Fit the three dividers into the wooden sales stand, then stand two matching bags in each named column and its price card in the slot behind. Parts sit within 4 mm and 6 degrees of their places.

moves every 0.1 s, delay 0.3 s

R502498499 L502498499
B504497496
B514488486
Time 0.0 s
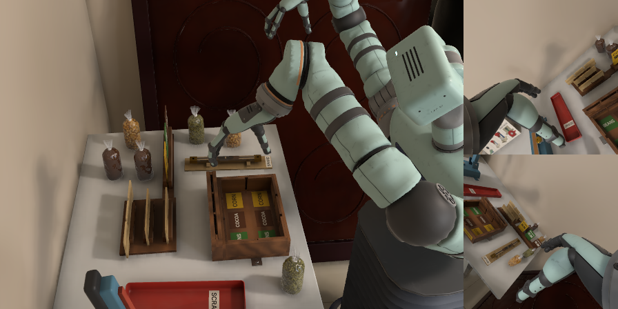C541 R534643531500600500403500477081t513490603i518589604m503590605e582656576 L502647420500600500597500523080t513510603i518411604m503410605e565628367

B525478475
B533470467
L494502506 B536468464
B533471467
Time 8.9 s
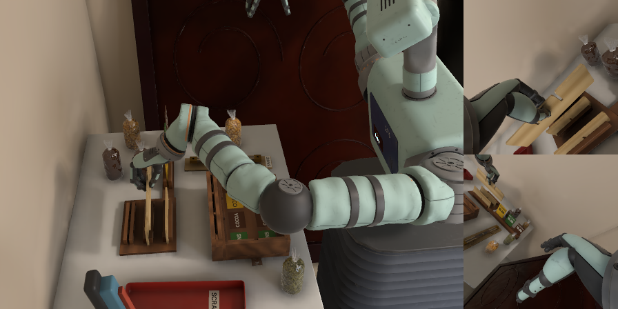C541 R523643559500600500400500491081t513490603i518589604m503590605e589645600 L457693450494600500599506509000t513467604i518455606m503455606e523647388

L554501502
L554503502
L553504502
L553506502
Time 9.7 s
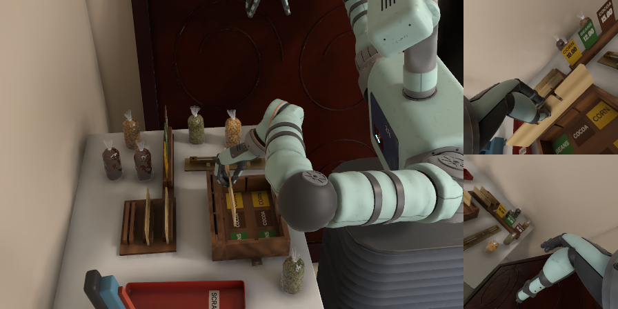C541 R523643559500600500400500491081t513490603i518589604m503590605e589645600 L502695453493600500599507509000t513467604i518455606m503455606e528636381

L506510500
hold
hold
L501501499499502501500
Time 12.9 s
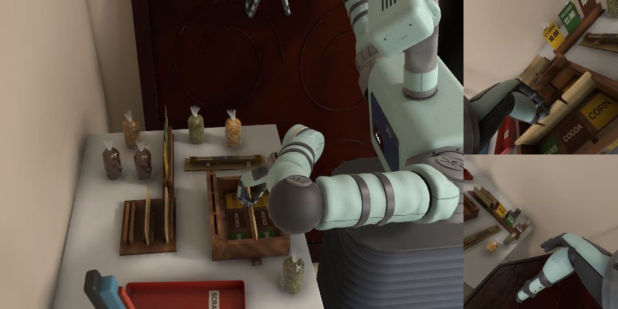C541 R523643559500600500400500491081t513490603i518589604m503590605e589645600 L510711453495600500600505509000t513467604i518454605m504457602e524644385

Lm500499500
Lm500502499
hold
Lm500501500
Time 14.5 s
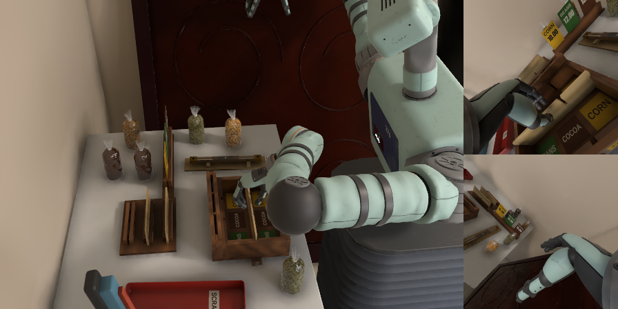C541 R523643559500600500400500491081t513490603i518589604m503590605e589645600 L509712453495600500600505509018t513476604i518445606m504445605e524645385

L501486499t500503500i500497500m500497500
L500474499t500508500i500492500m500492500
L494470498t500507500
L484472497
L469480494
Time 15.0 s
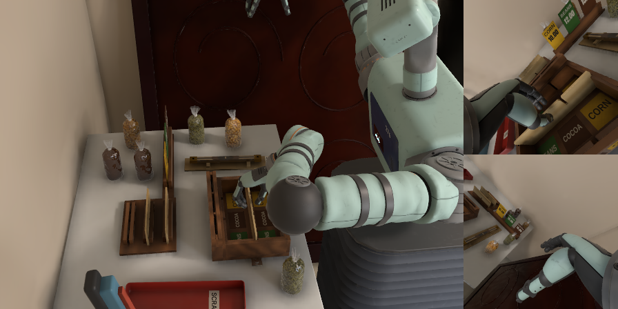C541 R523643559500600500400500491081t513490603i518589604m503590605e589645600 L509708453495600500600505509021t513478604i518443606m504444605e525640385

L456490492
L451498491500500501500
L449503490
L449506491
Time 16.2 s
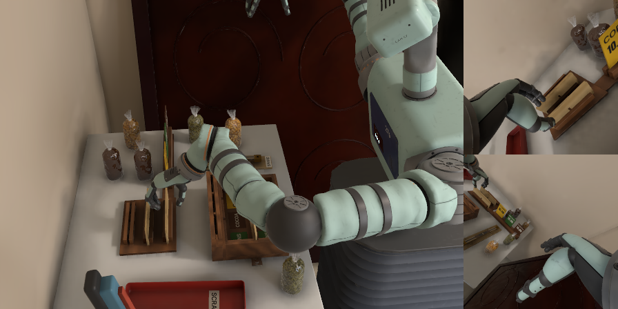C541 R523643559500600500400500491081t513490603i518589604m503590605e589645600 L461706445496600499600504509034t513484604i518437606m504437605e524653383

L501499499
hold
hold
L501506500t500497500i500504500m500503500
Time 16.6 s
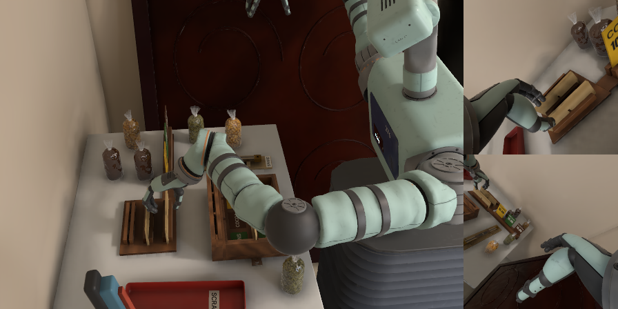C541 R523643559500600500400500491081t513490603i518589604m503590605e589645600 L460708445495600499599505509034t513484604i518437606m504437605e524654383

L500513500t500495500i500506500m500505500
L500517499t500495500i500506500m500505500
L501518499t500496500i500506500m500505500
L501513500t500496500i500506500m500505500
L501507499t500496500i500506500m500505500
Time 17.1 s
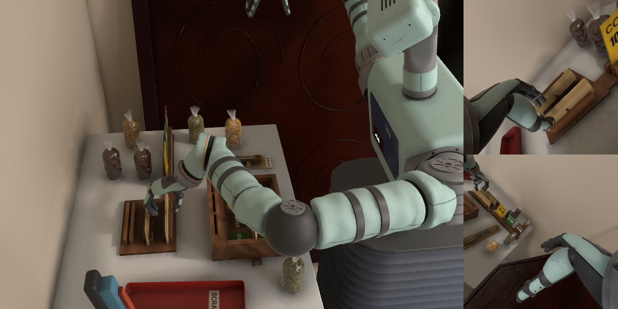C541 R523643559500600500400500491081t513490603i518589604m503590605e589645600 L460712446495600499599505509026t513481604i518441606m504441605e523657383

L501503499t500496500i500506500m500505500
Lt500496500i500506500m500505500
Lt500496500i500507500m500505500
Lt500496500i500507500m500506500
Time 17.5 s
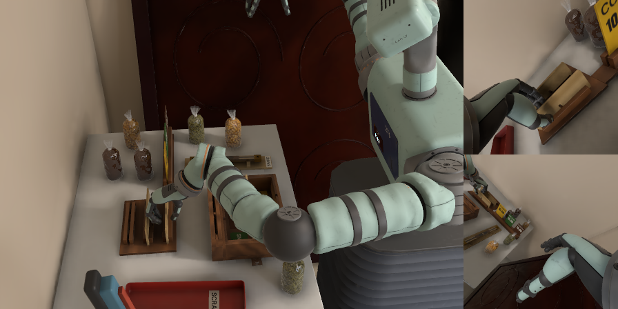C541 R523643559500600500400500491081t513490603i518589604m503590605e589645600 L460717446495600499599505509015t513476604i518448606m504447605e523660384

Lt500496500m500506500
Lt500495500m500506500
Lt500498500i499504499m500502500
L502498499t500496498i499506498m500501499
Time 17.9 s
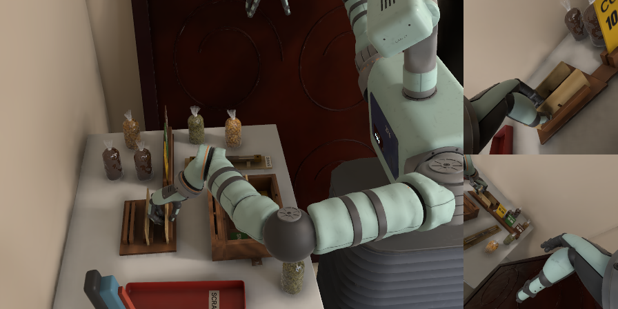C541 R523643559500600500400500491081t513490603i518589604m503590605e589645600 L460718446495600499599505509004t513471604i518456606m504453606e523660384

Lt501491497i499508497m500501498
L501496499t501489496i499510496m500503498
L502488499
L502479499m500502499
L502473499500502501500
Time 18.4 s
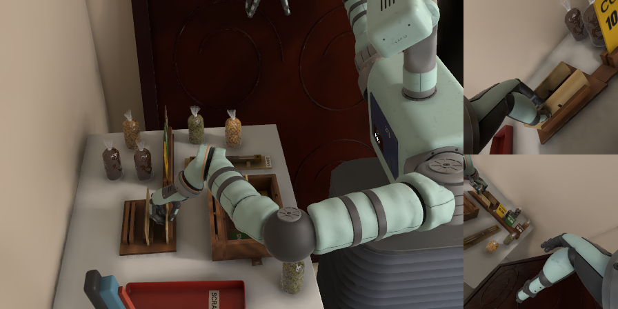C541 R523643559500600500400500491081t513490603i518589604m503590605e589645600 L460718446495600499599505509000t513470604i518458606m504456605e523660384

L504469500500505501500
L509466502500514500500
L514465504500524500500
L519469505500528500500
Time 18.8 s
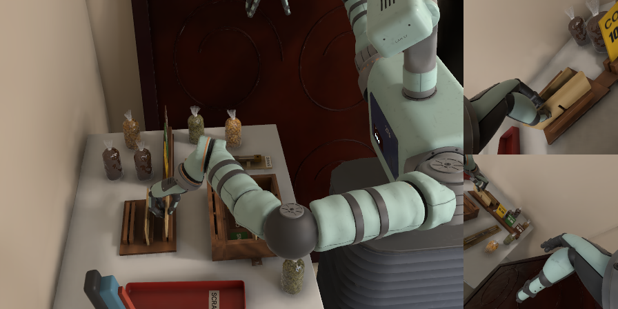C541 R523643559500600500400500491081t513490603i518589604m503590605e589645600 L460708446494600500600506506000t513470604i518458605m503456605e524654382

L523476506500529500500
L527483508501530500500
L529488510501530499500
L530493510500530499500
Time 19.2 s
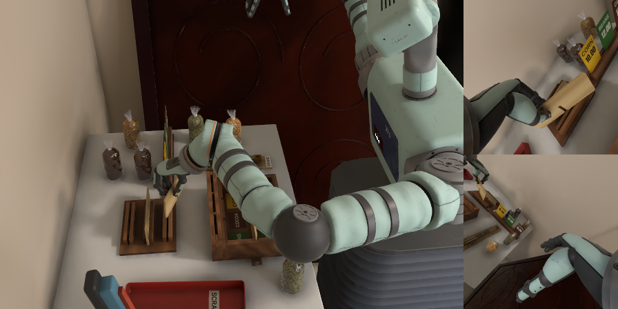C541 R523643559500600500400500491081t513490603i518589604m503590605e589645600 L467695448494600501596506471000t512470604i518458605m503456605e528650373

L531496510500530500500
L531498510500529500500
L531500509500529499500
L531501510500530499500
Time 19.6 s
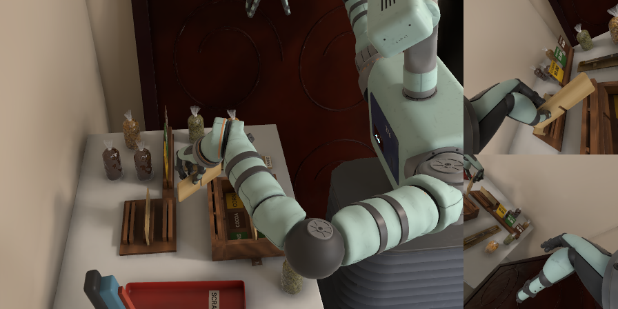C541 R523643559500600500400500491081t513490603i518589604m503590605e589645600 L479691452495600504573506432000t512470604i518458605m503456605e531652368

L531504510500530500500
L532511510500527500500
L531516510501522499500
L521518507500514499500
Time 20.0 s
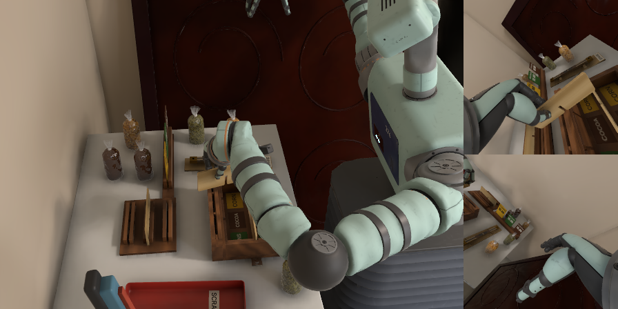C541 R523643559500600500400500491081t513490603i518589604m503590605e589645600 L493691457497600505536506407000t512470604i518458605m503456605e532656367

L510516502500506499500
L504509500
hold
hold
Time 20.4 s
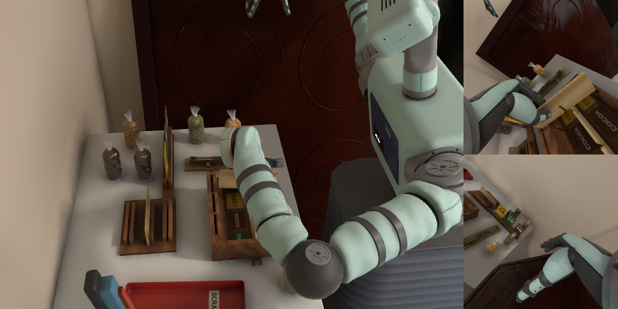C541 R523643559500600500400500491081t513490603i518589604m503590605e589645600 L503698461498600506510506401000t512470604i518458605m503456605e531663367

hold
L501503501500495499500e499497501
L501508502500490497500
L501507501500493497500
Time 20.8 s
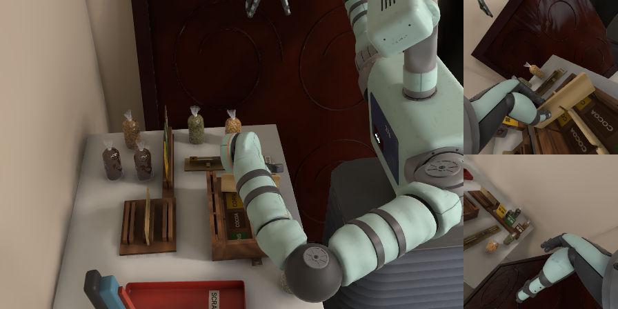C541 R523643559500600500400500491081t513490603i518589604m503590605e589645600 L503700461499600506509506401000t512470604i518458605m503456605e531663368

L501505500500497499500
L501506499
L501507499
L501507499
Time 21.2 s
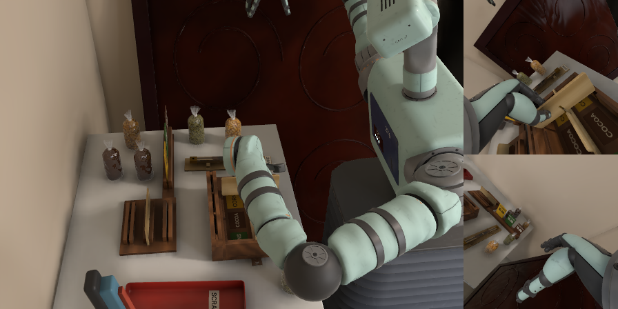C541 R523643559500600500400500491081t513490603i518589604m503590605e589645600 L503704462502600506519505402000t512470604i518458605m503456605e531663368

L501507499
L501506499
L501505499
hold
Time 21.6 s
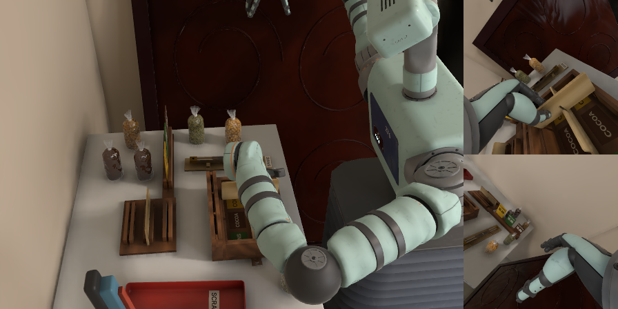C541 R523643559500600500400500491081t513490603i518589604m503590605e589645600 L503707462502600506519505402000t512470604i518458605m503456605e531666368

Lt503490497i499508497
hold
hold
hold
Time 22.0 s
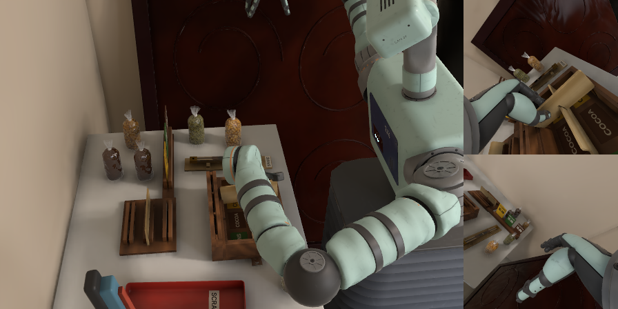C541 R523643559500600500400500491081t513490603i518589604m503590605e589645600 L503709462502600506519505402000t512470604i518458605m503456605e531667368

L503492499t504489496
L503485499
L502482500
L501481500
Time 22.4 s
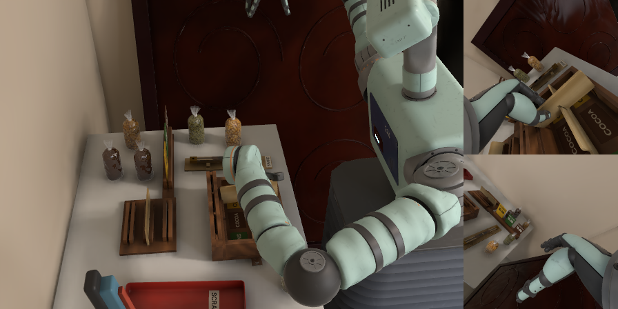C541 R523643559500600500400500491081t513490603i518589604m503590605e589645600 L503708462502600506519505402000t512470604i519459605m503456605e531666368

L501484499
L501489499
hold
L501497499
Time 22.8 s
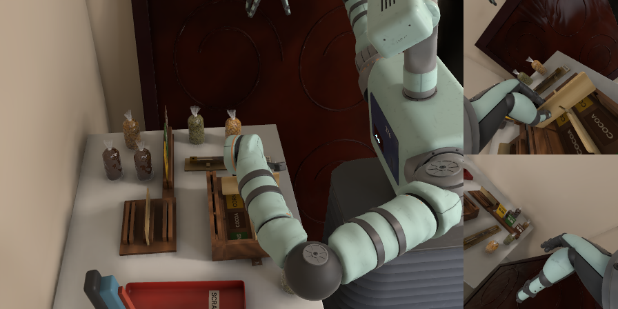C541 R523643559500600500400500491081t513490603i518589604m503590605e589645600 L504701462502600506519505402000t513470604i519459605m503456605e531662368

L501498499
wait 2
L501502499499499503500
L501505500499499505500
L501505500499499503500
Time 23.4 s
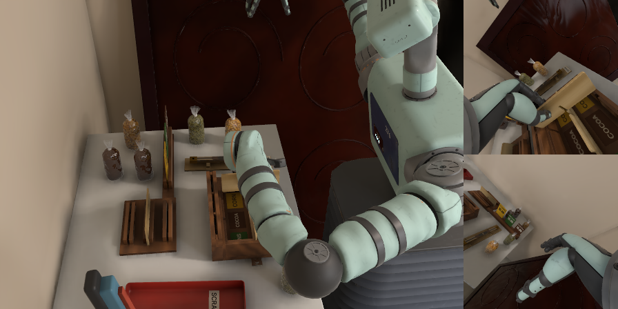C541 R523643559500600500400500491081t513490603i518589604m503590605e589645600 L503700462502600506519505402000t513470604i519459605m503456605e531661368

L501504499
L501505499
L501508499
L501508499
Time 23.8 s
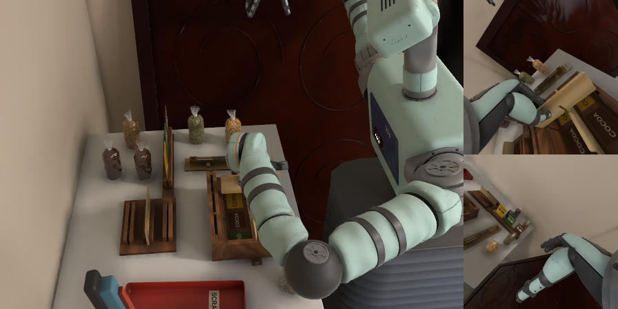C541 R523643559500600500400500491081t513490603i518589604m503590605e589645600 L503702462497600504521505402000t513470604i519459605m503456605e531662368

L501506499
L501505499
L501505499
hold
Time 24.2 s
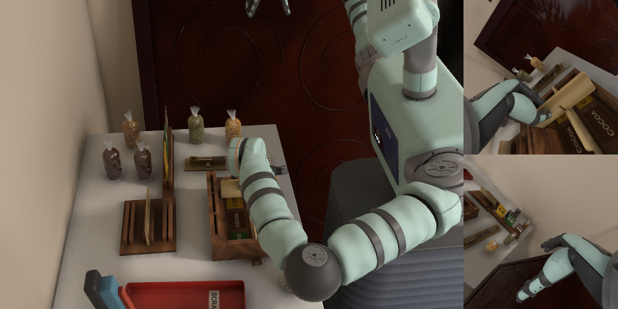C541 R523643559500600500400500491081t513490603i518589604m503590605e589645600 L503706462498600504521504402000t513470604i519459605m503456605e531664368

hold
hold
L502492499
L502485499
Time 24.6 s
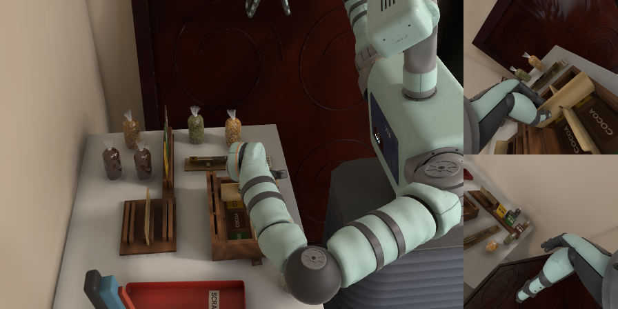C541 R523643559500600500400500491081t513490603i518589604m503590605e589645600 L503708462498600504521504402000t513470604i519459605m503456605e531665368

L501484500
L501488500
L501493499
L501497499
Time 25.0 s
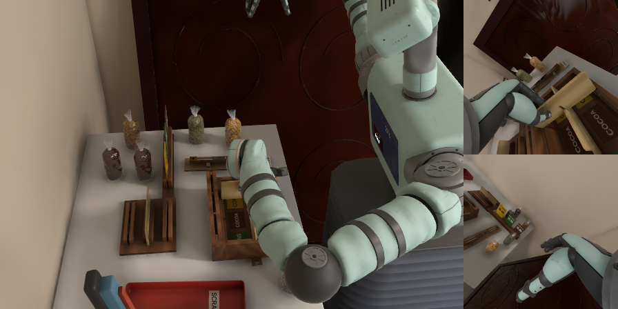C541 R523643559500600500400500491081t513490603i518589604m503590605e589645600 L503704462497600504521504402000t513470604i519459605m503456605e531662368

hold
hold
L501496499
L501495499t504489496i498509496
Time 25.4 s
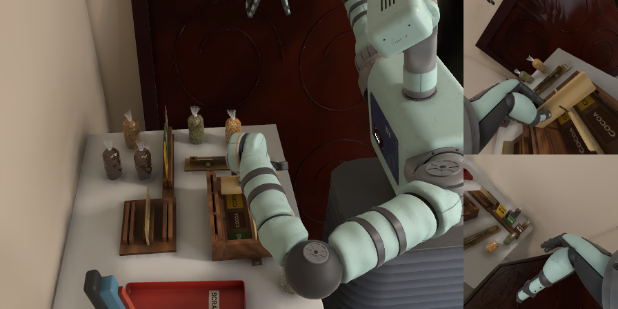C541 R523643559500600500400500491081t513490603i518589604m503590605e589645600 L503702462497600504521504402000t513470604i519459605m503456605e531661368

L501498499
L502502499
L502506500
L501507500
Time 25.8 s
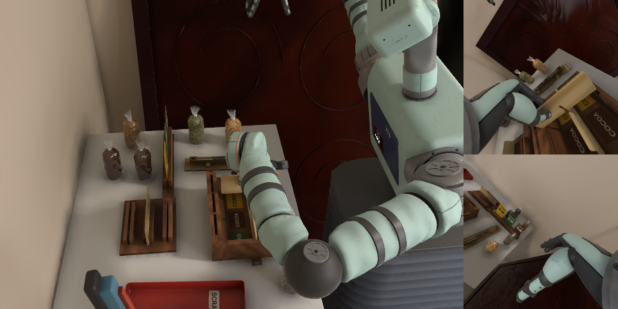C541 R523643559500600500400500491081t513490603i518589604m503590605e589645600 L503701462497600504521504402000t513470604i519459605m503456605e531661368

L501507499
L501507499
L501506499
L501504499
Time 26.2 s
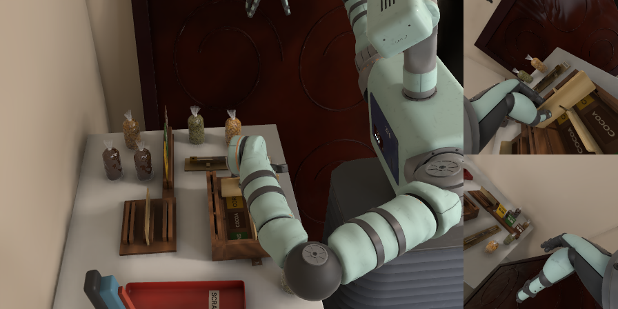C541 R523643559500600500400500491081t513490603i518589604m503590605e589645600 L503705462497600504521504402000t513470604i519459605m503456605e531663368

L501502499
hold
hold
hold
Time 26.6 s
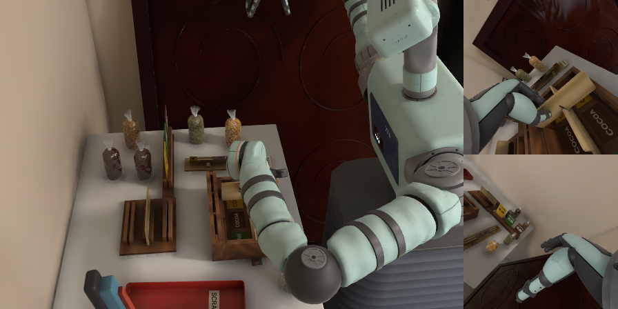C541 R523643559500600500400500491081t513490603i518589604m503590605e589645600 L503707462497600504521504402000t513470604i519459605m503456605e531665368

L501491499
L501484499
L502484500
L502487500
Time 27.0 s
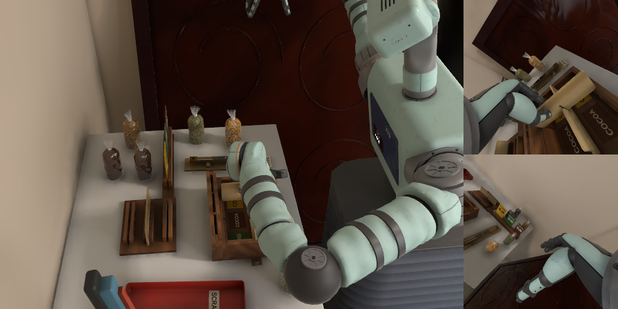C541 R523643559500600500400500491081t513490603i518589604m503590605e589645600 L503706462498600504521504402000t513470604i519459605m503456605e531664368

L501492499
hold
hold
L501497499501501501500
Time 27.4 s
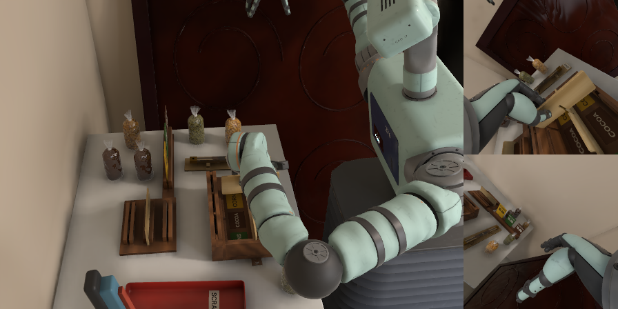C541 R523643559500600500400500491081t513490603i518589604m503590605e589645600 L503701462497600504521504402000t513470604i519459605m503456605e531661368

L501497499502501502500
L501499499
L501502499
L501506499
L501508499
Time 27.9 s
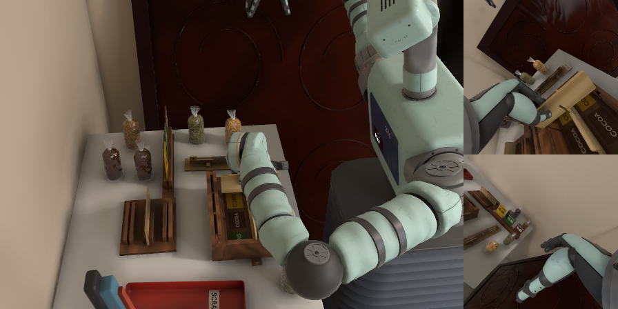C541 R523643559500600500400500491081t513490603i518589604m503590605e589645600 L503701462496600506520506402000t513470604i519459605m503456605e531662367

L501507499
L501506499500500501500
L501506500
L501505500
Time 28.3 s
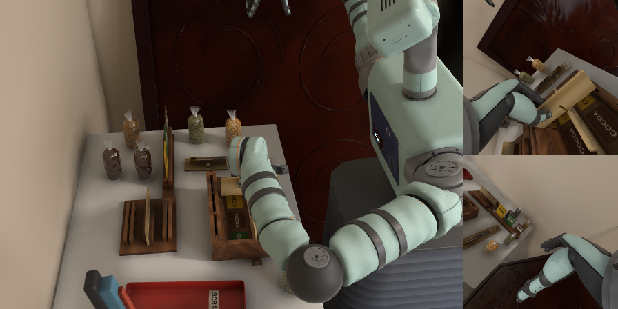C541 R523643559500600500400500491081t513490603i518589604m503590605e589645600 L503704462496600506520506402000t513470604i519459605m503456605e531664367

L501502499
hold
hold
L501492499
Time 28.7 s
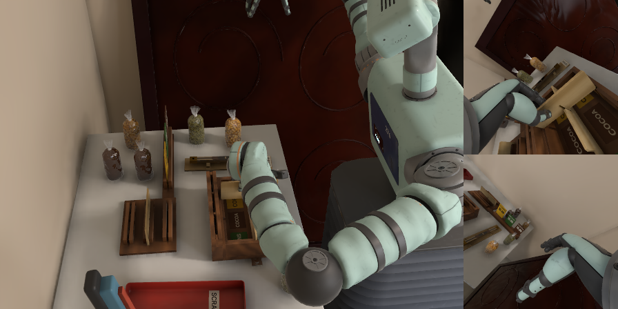C541 R523643559500600500400500491081t513490603i518589604m503590605e589645600 L503707462495600506520507402000t513470604i519459605m503456605e532665367

L501485499
L502485500
L502488500
L501493499
